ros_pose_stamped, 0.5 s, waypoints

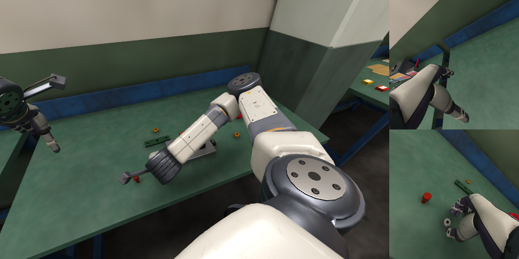R 434 -207 44, 3 -2 -100, 91 -41 3, 33, tips 15 23 124, 24 71 126, 6 70 125, -10 40 66, -22 39 60. L 625 -2 253, 0 0 -100, -100 0 0, 96, tips 15 12 123, 21 -106 124, 4 -106 125, -13 -107 122, -28 -104 102. Base. Head -46 43. Camera 108 -60 581, 51 -53 -68, -72 -69 0
right_pose: {position: {x: 0.4337, y: -0.2071, z: 0.0441}, orientation: {x: 0.838, y: 0.545, z: 0.006, w: 0.017}}
right_gripper: {position: 0.0331}
right_thumb: {thumb_x: 0.0151, thumb_y: 0.0227, thumb_z: 0.1242}
right_index: {index_x: 0.0237, index_y: 0.0711, index_z: 0.1255}
right_middle: {middle_x: 0.0062, middle_y: 0.0704, middle_z: 0.1250}
right_ring: {ring_x: -0.0098, ring_y: 0.0401, ring_z: 0.0660}
right_little: {little_x: -0.0216, little_y: 0.0388, little_z: 0.0599}
left_pose: {position: {x: 0.6251, y: -0.0021, z: 0.2527}, orientation: {x: 0.707, y: -0.707, z: 0.000, w: 0.000}}
left_gripper: {position: 0.0960}
left_thumb: {thumb_x: 0.0151, thumb_y: 0.0120, thumb_z: 0.1231}
left_index: {index_x: 0.0211, index_y: -0.1057, index_z: 0.1242}
left_middle: {middle_x: 0.0040, middle_y: -0.1062, middle_z: 0.1253}
left_ring: {ring_x: -0.0125, ring_y: -0.1069, ring_z: 0.1216}
left_little: {little_x: -0.0281, little_y: -0.1044, little_z: 0.1022}
base: {forward: 0.0000, left: 0.0000, turn_left: 0.000}
head: {pan: -0.803, tilt: 0.752}

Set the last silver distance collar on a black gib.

right_pose: {position: {x: 0.4337, y: -0.2071, z: 0.0341}, orientation: {x: 0.839, y: 0.545, z: 0.008, w: 0.016}}
right_thumb: {thumb_x: 0.0153, thumb_y: 0.0223, thumb_z: 0.1244}
right_index: {index_x: 0.0244, index_y: 0.0707, index_z: 0.1255}
right_middle: {middle_x: 0.0062, middle_y: 0.0711, middle_z: 0.1256}
right_ring: {ring_x: -0.0100, ring_y: 0.0401, ring_z: 0.0664}
right_little: {little_x: -0.0214, little_y: 0.0388, little_z: 0.0600}
left_pose: {position: {x: 0.6249, y: -0.0021, z: 0.2526}, orientation: {x: 0.707, y: -0.707, z: 0.000, w: 0.000}}
base: {forward: 0.0001, left: 0.0002, turn_left: 0.000}
head: {pan: -0.803, tilt: 0.751}
